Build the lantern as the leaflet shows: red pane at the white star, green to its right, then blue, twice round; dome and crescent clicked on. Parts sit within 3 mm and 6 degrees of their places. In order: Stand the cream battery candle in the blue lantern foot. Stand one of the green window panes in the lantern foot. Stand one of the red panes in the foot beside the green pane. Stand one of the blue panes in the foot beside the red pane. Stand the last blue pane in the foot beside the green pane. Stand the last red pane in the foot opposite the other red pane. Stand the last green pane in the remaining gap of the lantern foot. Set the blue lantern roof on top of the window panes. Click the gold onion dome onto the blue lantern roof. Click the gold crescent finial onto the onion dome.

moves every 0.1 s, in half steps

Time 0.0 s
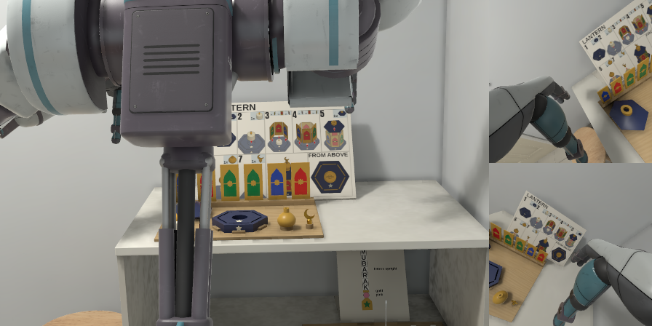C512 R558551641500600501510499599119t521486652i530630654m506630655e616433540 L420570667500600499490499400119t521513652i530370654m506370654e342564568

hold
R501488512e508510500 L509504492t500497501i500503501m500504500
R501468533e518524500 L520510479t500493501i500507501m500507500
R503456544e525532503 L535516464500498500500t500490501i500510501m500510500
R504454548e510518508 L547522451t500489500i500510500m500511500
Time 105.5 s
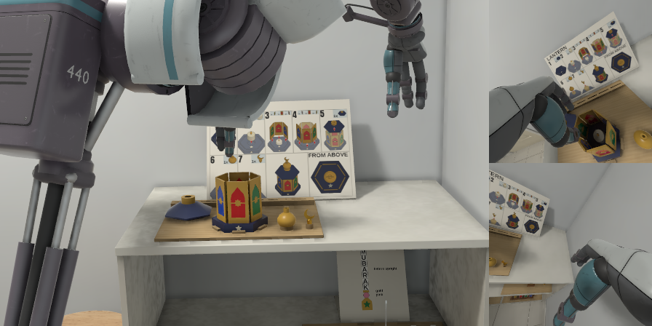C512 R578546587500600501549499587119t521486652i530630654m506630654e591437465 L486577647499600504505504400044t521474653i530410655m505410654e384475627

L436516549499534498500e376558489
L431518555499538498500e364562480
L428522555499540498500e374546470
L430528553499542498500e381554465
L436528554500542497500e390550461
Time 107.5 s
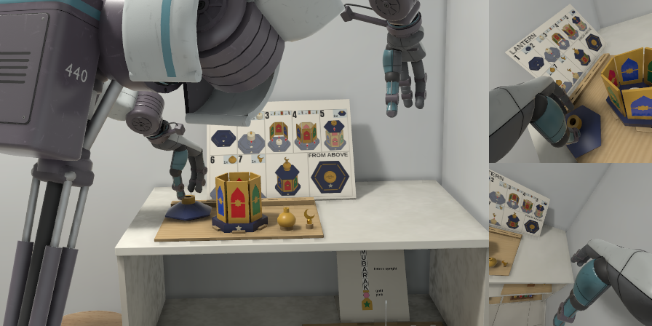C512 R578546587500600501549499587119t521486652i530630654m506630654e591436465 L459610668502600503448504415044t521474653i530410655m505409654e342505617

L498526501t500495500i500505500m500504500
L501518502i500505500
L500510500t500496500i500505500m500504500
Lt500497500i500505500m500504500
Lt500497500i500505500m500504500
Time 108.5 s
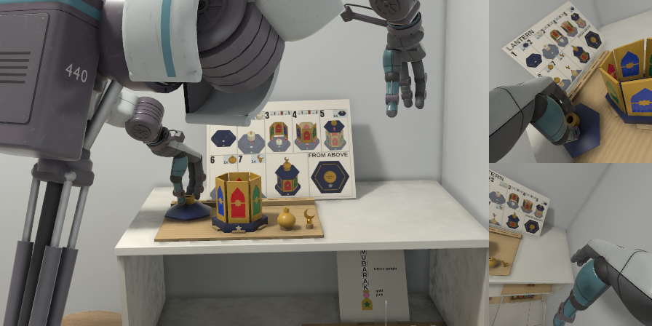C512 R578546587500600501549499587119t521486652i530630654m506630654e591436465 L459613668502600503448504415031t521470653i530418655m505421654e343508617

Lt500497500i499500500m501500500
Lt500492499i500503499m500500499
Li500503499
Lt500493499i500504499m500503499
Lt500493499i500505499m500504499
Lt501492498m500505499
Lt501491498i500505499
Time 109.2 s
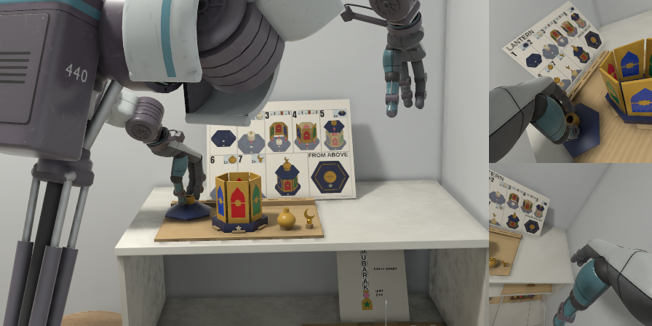C512 R578546587500600501549499587119t521486652i530630654m506630654e591436465 L459613668502600503448504415027t522467653i530420654m505421654e343508617

Lt501490498i499506499
hold
L500498500
L500480500e500484500
L500458500
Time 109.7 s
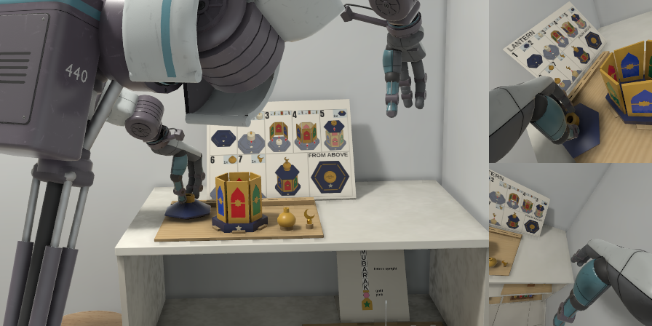C512 R578546587500600501549499587119t521486652i530630654m506630654e591436465 L459610668502600503448504415027t522467653i529420655m505421654e342507617

L503430500t500490498m501505498
L502416499t500488497i500507498
L500400500t500487497i500508498m501506498e481458487
L503392498498498501500t500486497e481456487
L517392490498486501500e500458497
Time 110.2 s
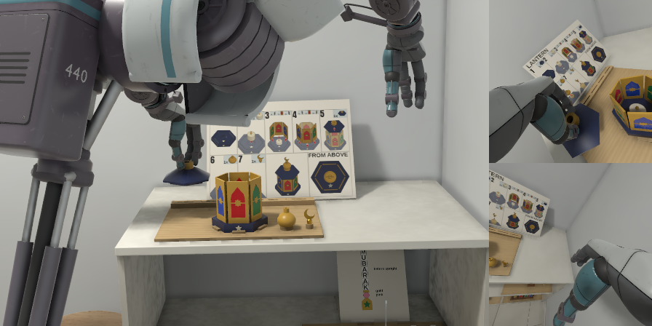C512 R578546587500600501549499587119t521486652i530630654m506630654e591436465 L459587668502600503449504414026t521467653i530420654m506421654e338498614

L537410473498474501500e529464513
L566444455501466502500e566470533
L587480439501464502500e601478547
L598496434501464502500e625484553
L596502435500464503500e632488550
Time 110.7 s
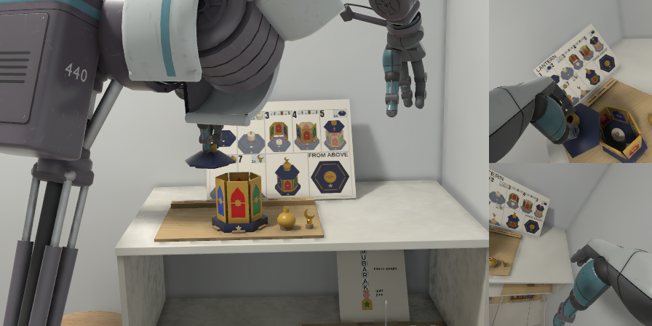C512 R578546587500600501549499587119t521486652i530630654m506630654e591436465 L478577655501600504476504403026t521467653i530420654m506421655e355491622

L587504439498468501500e625492540
L576502447500472500500e613492529
L553512461501478502500e591500520
L536520474501484502500e567508513
L516518488
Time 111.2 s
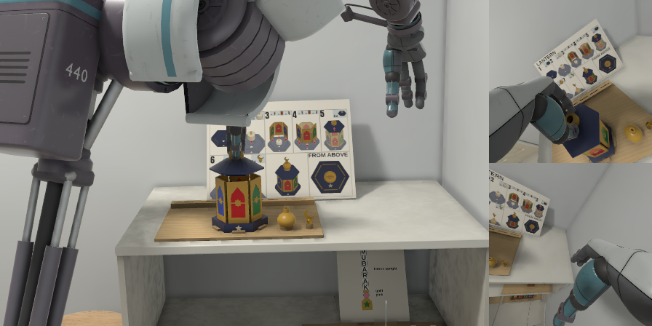C512 R578546587500600501549499587119t521486652i530630654m506630654e591436465 L493580645500600504496504400026t521467653i530420654m506421655e380491629

hold
hold
hold
L499504498
L502510499500502500500
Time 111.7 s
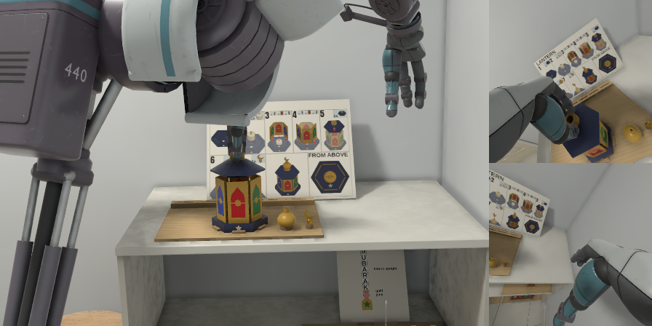C512 R578546587500600501549499587119t521486652i530630654m506630654e591436465 L493580645500600504496504400026t521467653i530420654m506421655e381491629

L502516499
L500516500
L500516500
L500514500
L500510500
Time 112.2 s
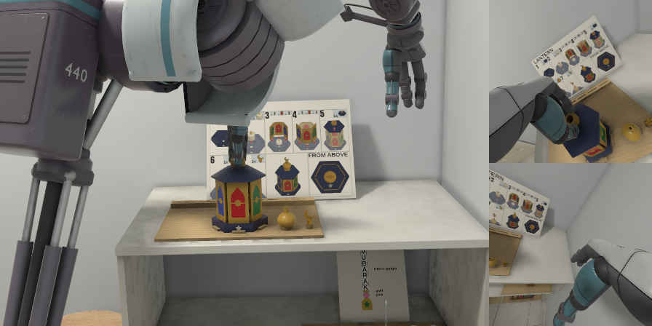C512 R578546587500600501549499587119t521486652i530630654m506630654e591436465 L493584645500600504495504400026t521467653i530420654m506421654e382494630

hold
hold
L500506500
hold
L500500500
hold
hold
hold
L500500500
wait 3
Lt502487497
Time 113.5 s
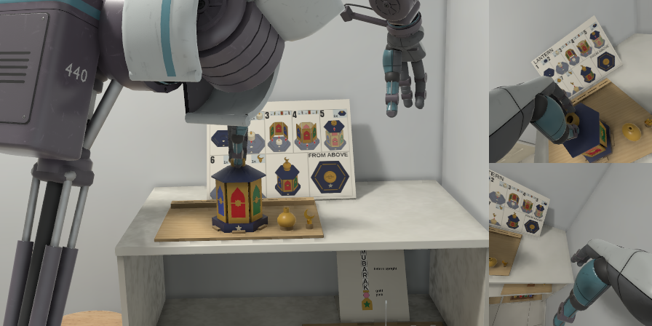C512 R578546587500600501549499587119t521486652i530630654m506630654e591436465 L493584645500600504495504400026t521467653i530420654m506421654e382494630

Lt501494499i500503499m500503499
Lt499500500i500499500m500499500
Lt500501500
Lm500499500
Lt500501500i500499500m500499500
Lt500501500i500498500m500498500
Lt500503500i500496500m500496500
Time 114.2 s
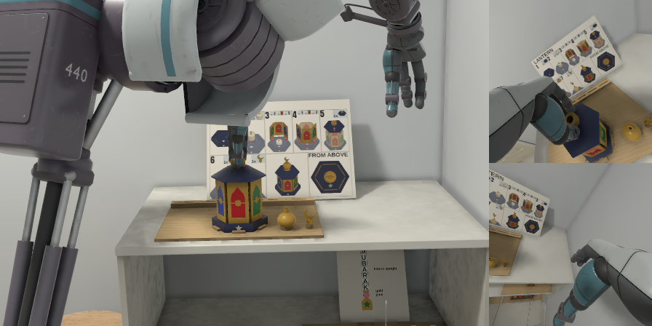C512 R578546587500600501549499587119t521486652i530630654m506630654e591436465 L493584645500600504495504400031t521470653i530418655m506419655e382494630

Li500497500m500497500
Lm500497500
Lt500499500m500498500
hold
Lt500498500
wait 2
L502484499t500501500i500498500m500498500
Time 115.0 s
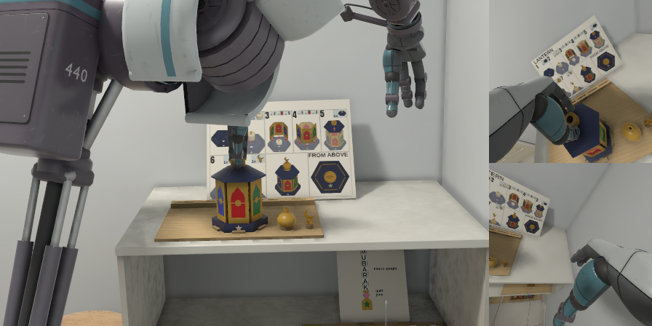C512 R578546587500600501549499587119t521486652i530630654m506630654e591436465 L493584645500600504495504400035t521470653i530415655m505414655e382494630

L505468496t500505500i500494500m500495500
L529462489t500508500i500491500m500492500
L557472476t500511500i500489500m500490500e558484505
L586486465m500492500e594488506
L601498461e610496504
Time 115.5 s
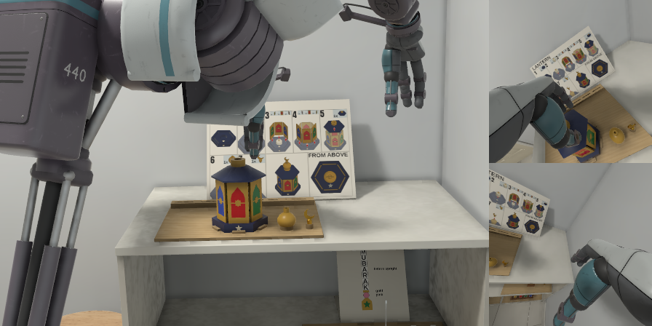C512 R578546587500600501549499587119t521486652i530630654m506630654e591436465 L506577639500600504496504400058t521481653i530402655m505403655e392491631

L599522460500498500500e614514501
L587544466e600528499
L555574477e570544498
L523596491e542556499
L502600499e520556500
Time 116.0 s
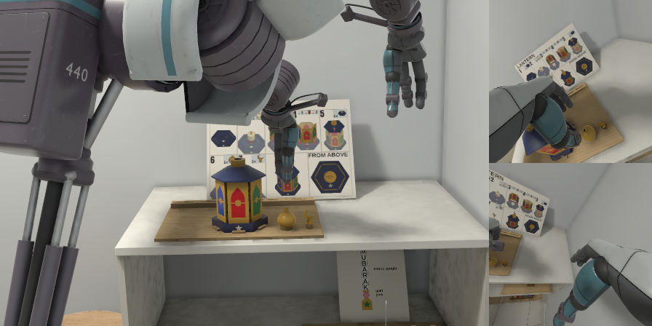C512 R578546587500600501549499587119t521486652i530630654m506630654e591436465 L521593634500600504497504400060t521482653i530402655m505402655e414499631

L498588501e513550501
L498570501e507540500
L500552500
L500528500
hold
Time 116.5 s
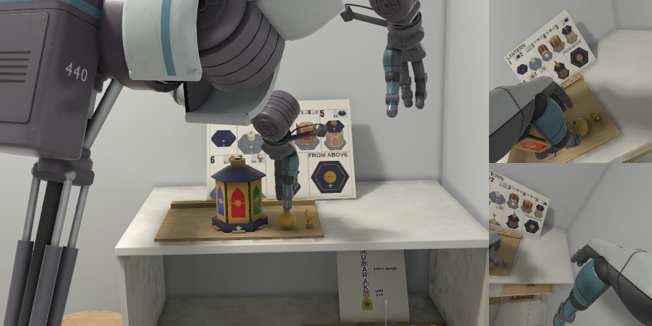C512 R578546587500600501549499587119t521486652i530630654m506630654e591436465 L521607634500600504496504400060t521482653i530402655m505402655e416508631

hold
hold
L499512498
L499524498
L499534498498500501500
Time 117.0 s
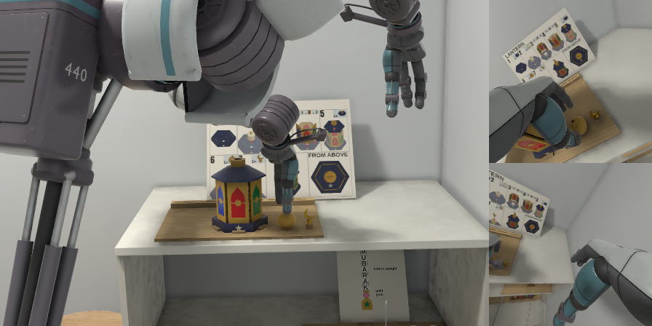C512 R578546587500600501549499587119t521486652i530630654m506630654e591436465 L521610633500600504496504400060t521482653i530402655m505402655e416510631

L501534502e509516499
L501534502e509514499
L500532500t500497500i500502500m500502500e509516499
L499526498t500493500i500505500m500506500
L499520498t500494500
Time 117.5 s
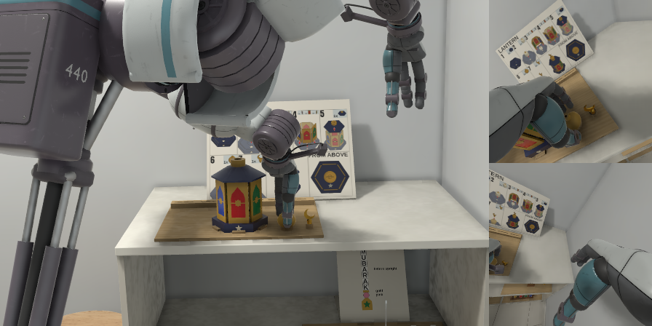C512 R578546587500600501549499587119t521486652i530630654m506630654e591436465 L521618633500600503496503400055t521479653i530404655m505404655e418514630

L500510500t500495500i500505500m500506500
Lt500496500i500505500m500506500
Li500505500m500506500
Lt500501500i500505500m500506500
Li500505500m500506500
